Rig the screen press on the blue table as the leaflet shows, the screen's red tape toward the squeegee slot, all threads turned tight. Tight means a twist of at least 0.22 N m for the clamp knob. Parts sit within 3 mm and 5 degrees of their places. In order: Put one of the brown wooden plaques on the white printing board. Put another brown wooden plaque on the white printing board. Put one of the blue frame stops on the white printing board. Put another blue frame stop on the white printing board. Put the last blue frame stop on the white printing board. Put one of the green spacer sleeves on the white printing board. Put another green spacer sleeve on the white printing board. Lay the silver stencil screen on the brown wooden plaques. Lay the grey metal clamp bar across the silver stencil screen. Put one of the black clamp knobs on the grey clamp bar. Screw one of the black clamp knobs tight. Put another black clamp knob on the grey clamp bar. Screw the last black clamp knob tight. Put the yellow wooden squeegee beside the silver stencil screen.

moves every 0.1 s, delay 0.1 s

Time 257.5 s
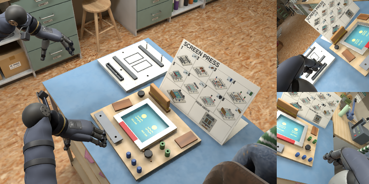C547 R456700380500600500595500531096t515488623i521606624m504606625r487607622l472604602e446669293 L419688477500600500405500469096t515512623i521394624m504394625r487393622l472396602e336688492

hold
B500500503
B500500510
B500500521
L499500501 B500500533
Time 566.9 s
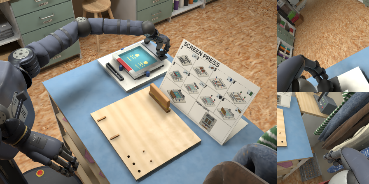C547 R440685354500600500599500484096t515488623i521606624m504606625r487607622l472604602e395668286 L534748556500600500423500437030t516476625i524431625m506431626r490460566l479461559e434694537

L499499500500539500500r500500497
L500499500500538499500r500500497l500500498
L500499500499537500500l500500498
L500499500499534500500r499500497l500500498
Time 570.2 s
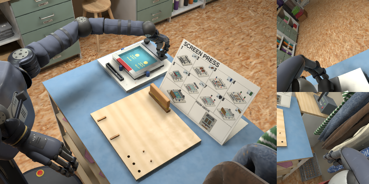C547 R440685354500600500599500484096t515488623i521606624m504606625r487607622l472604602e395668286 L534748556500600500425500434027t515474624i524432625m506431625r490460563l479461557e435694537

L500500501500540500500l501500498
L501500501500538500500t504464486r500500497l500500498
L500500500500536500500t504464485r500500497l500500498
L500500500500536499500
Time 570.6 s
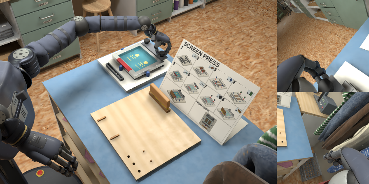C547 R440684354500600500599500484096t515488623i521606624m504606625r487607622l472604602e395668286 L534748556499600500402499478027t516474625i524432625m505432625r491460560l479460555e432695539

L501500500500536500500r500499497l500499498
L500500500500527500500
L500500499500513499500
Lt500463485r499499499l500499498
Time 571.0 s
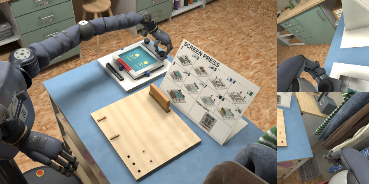C547 R441685354500600500599500484096t515488623i521606624m504606625r487607622l472604602e395668286 L534748557500600500402500522027t518474625i523432625m505433625r491459557l479459552e438698534

hold
Lt500465487i498518494m500515494
L500500499500499501500t499482495i499509498m500508497l500500501
L500500499500497500500t501500500i500499500m501500500r501501500
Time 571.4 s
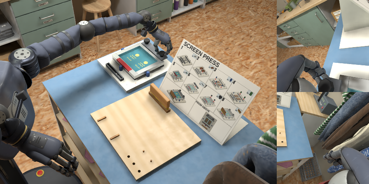C547 R440684354500600500599500484096t515488623i521606624m504606625r487607622l472604602e395668286 L534748557500600500402500522027t517474625i523432625m505433625r490458556l478459551e438698534

L500500499500496500500t500502500i500498500m500498500
L500500499500494500500t501502500i500497500m500497500
L500500499500489500500t501503500i500496500m500497500
L500500500500482500500t500506499i500494500m500493500r500501502l500500502
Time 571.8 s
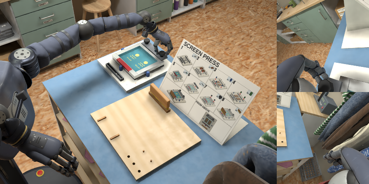C547 R440685354500600500599500484096t515488623i521606624m504606625r487607622l472604602e395668286 L534748556500600500401500514033t517478625i523429626m505430625r491459557l478459552e437698535

L500499501500475500500t499505499i500497500m501495500r499499505l500500503e487491510
L499499501500469500500t498503500m501497500r499500505l501502505
L499500500500465500500t498500500m501500500l500501503
L500500499500461500500r500500502
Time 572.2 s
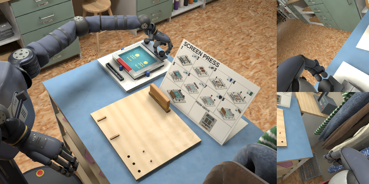C547 R440684354500600500599500484096t515488623i521606624m504606625r487607622l472604602e395668286 L534748556500600500405500468042t516483624i523425626m506425625r490460562l478460556e431694539

L501500499500458500500t499499500r500500502l500500502
L501500500500463500500r500500502
L500500500500480500500t500499500r500500502
L500499500500494500500r500500502
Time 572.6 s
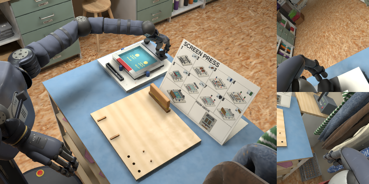C547 R441685354500600500599500484096t515488623i521606624m504606625r487607622l472604602e395668286 L534748556500600500431500427041t515482624i523426626m506425625r490460564l478460558e436693536

Lr500500502l501501501
hold
Lt500493500i500507500m500507500
Lt500488500i500513500m500512500
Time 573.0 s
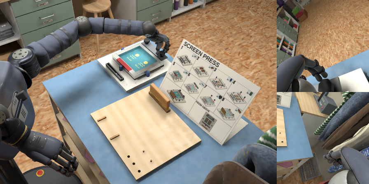C547 R440685354500600500599500484096t515488623i521606624m504606625r487607622l472604602e395668286 L534748556500600500432500427039t515480624i523427626m506427625r490460566l479461559e436693536

Lt500488500i500513500m500512500
Lt500498499i500503499m500503499
Lt501484495i499508497m500507496r500500498l500500499
Lt503471489i498514494m499512493r500500497l500500497
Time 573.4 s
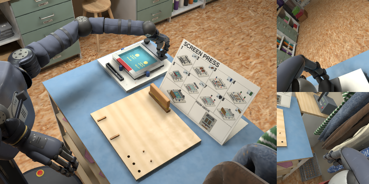C547 R440685354500600500599500484096t515488623i521606624m504606625r487607622l472604602e395668286 L534748557500600500432500427030t515477625i524432626m506432626r490460566l479461559e436693536

L499500499500507500500t504465486i497517494m499516493l501500497
L499500500500525500500t504466487r500500497
L500500500500539500500t503466487i497519494m500517493r500500497l501499498e486502510
L500500500500541500500l500500498
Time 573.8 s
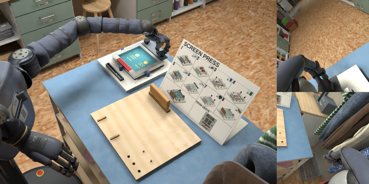C547 R440685354500600500599500484096t515488623i521606624m504606625r487607622l472604602e395668286 L534748557500600500416500446027t518474624i523432625m506433625r490460562l479461556e434693538

L500500500500538500500t499467487m500516494r500500497l500500498
L500500499500537500500l500500498
L500499499500537500500t496467487m500514494r500499497l500499498
L500499498500533499500
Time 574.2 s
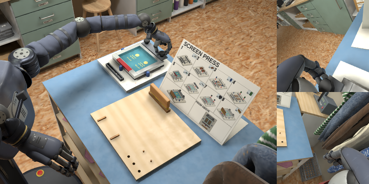C547 R440685354500600500599500484096t515488623i521606624m504606625r487607622l472604602e395667286 L534748557499600500400499505026t523474624i523431626m505435625r490460559l479460553e435696536

L500500497500519499500t492467487l500499498
L499499497500507500500t490467487r499499498
L499499497
Lt489467487m500513495r500499499l500499499
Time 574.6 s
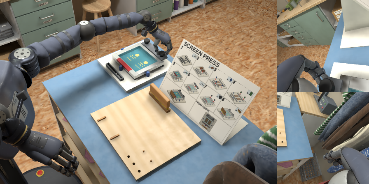C547 R441685354500600500599500484096t515488623i521606624m504606625r487607622l472604602e395667286 L534748557500600500402500521026t524474624i523431626m506435624r490459557l478459551e439697533

Lt496478493i500514496m500508497
L499499497501499500500t498495499i500503499m500502499l500500501
L499500497500497500500t500501500i500499500m501499500r500501501l500501501
L499500497500496500500t500502500i499497500m501498500
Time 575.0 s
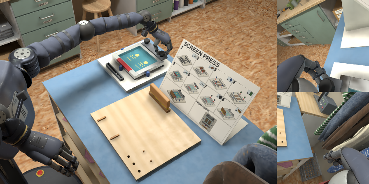C547 R440684354500600500599500484096t515488623i521606624m504606625r487607622l472604602e395667286 L534748557500600500402500518028t524475624i523430626m505434625r490458557l478459552e438697534

L500500498500493500500t500503500i499497500m501497500
L500500499500485500500t499505500i500495500m500495500r500500501
Re500501500 L499499500501477500500t495506500m500493500r500501502l501501504e486491511
L499499500501471500500t493504500i501498500r500501506l501501503
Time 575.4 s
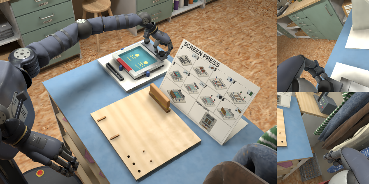C547 R440685354500600500599500484096t515488623i521606624m504606625r487607622l472604602e395667286 L534748556500600500400500502036t523479624i522426626m506429625r490459558l478460552e435697537

L499500500500466500500t494501500m501497500
L500500500500464500500t496500500l500500502
L500500500500463500500r500500502
L501500499500462500500r500500502
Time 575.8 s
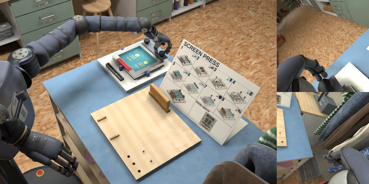C547 R440684354500600500599500484096t515488623i521606624m504606625r487607622l472604602e395668286 L534748556500600500415500447042t516482624i523425626m506425625r490460563l478461556e433693538

L500500499500465500500l500500502
L500499500500479500500r500500502
hold
Lr500499501l500500502
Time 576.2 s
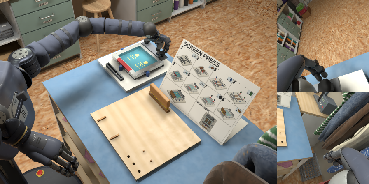C547 R441685354500600500599500484096t515488623i521606624m504606625r487607622l472604602e395668286 L534748556500600500437500423042t516482624i523425626m506425625r490460565l478461558e437692535

Lt499499500
L500500500500499500500t499495500i500506500m500505500l501500501
Lt500488500i500513500m500512500
Li500513500
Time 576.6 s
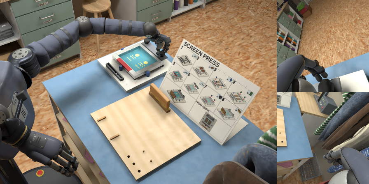C547 R440685354500600500599500484096t515488623i521606624m504606625r487607622l472604602e395668286 L534748557500600500437500422032t515477624i523430626m507430625r490459566l479461559e437692535

Lt500496500i500503499m500511500
Lt501487496i499507497m499504497r500500499l500500499
L500501499t502474491i498513495m499510494r500500497l500500497
L500501499500504500500t504464486i498518494m499514492
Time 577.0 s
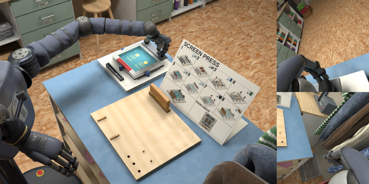C547 R440685354500600500599500484096t515488623i521606624m504606625r487607622l472604602e395668286 L534748557500600500437500422029t515477624i524433625m506433626r490459566l479461559e437692535

L500500499500518500500t504471490i498515496m500512495r500500497e490498507
L500500500500532500500t503471490i498517495m500513495r500500497l501500498
L500500499500538500500t501468488i497519494m500514495l501499498
L501500498500539500500t497466487i498521493r499500497l501499498
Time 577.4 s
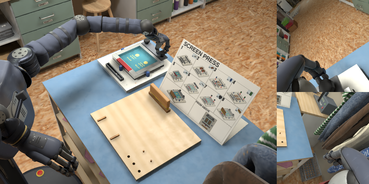C547 R440684354500600500599500484096t515488623i521606624m504606625r487607622l472604602e395667286 L534748557500600500416500446026t522474624i524432626m506435624r491460562l479460556e433692538

L501500497500539500500t492467487r499500497l500500498
L501499496500537500500t489467487l500500498
L501499496500524500500t487468487r500499497l500500498
hold
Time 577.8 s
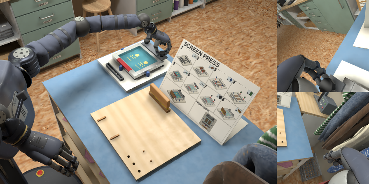C547 R441685354500600500599500484096t515488623i521606624m504606625r487607622l472604602e395667286 L534748558500600501400500496024t528473624i524432626m505437624r490460558l479460553e433695538

Lt484468487m501509496l500499498
L500499496499502500500t483468487r500499499
Lt482468486r500499499
Lt481467486
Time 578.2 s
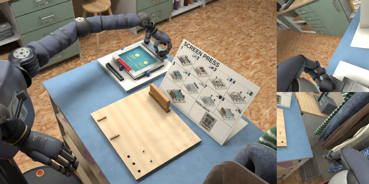C547 R440684354500600500599500484096t515488623i521606624m504606625r487607622l472604602e395667286 L534748558500600500400500497024t527473624i524432626m505437624r490458557l478459551e433696538

Lt488473491i498516496m501507497
Lt494492498i499506499m500503499
L500498496t500501500i500499500m500499500
Lt500502500i500498500m500498500
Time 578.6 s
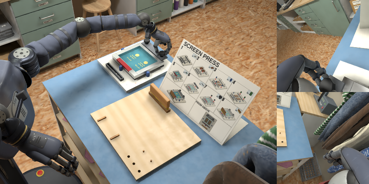C547 R440684354500600500599500484096t515488623i521606624m504606625r487607622l472604602e395667286 L534748557500600500400500497026t528474624i524431626m504436625r490458556l478459551e433695538

Lt500503500i500497500m500497500
Lt500504500i500496500m500496500
Lt494507500i500495499m501491500r500501504l500500503
Lt491506500m502490500l500501503
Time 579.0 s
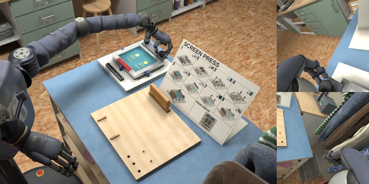C547 R440685354500600500599500484096t515488623i521606624m504606625r487607622l472604602e395667286 L534748556500600500400500499036t526479624i524427626m504430625r490458557l478459551e433695538

L500498500t490503500m502493500r500501507l501502506
L500489500m501498500r500501505l500501503
L498480498t496500500r500501504l500500503
L488475487500497500500r500500502l500500502
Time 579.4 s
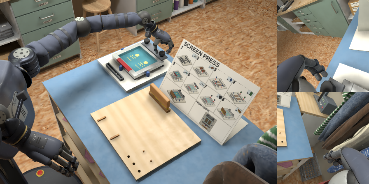C547 R441685354500600500599500484096t515488623i521606624m504606625r487607622l472604602e395667286 L534743556500600500400500499043t517482624i524424625m506424625r490460564l478460557e433694538

L478475473500495500500r500500502
L476480460500493500500
L479485452500491500500l500500501
L485491447500490501500l500500501
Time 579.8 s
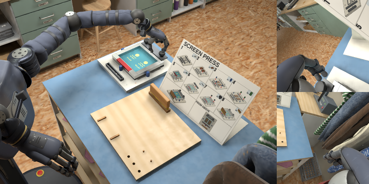C547 R440684354500600500599500484096t515488623i521606624m504606625r487607622l472604602e395667286 L524735541501600500401501488043t516482624i524424625m506424625r490460566l478460558e420691545

L490494444499489501500e499495499
L493497443499488501500e509492495
L495498444500488500500e516493492
L498500444500489500500e523495488
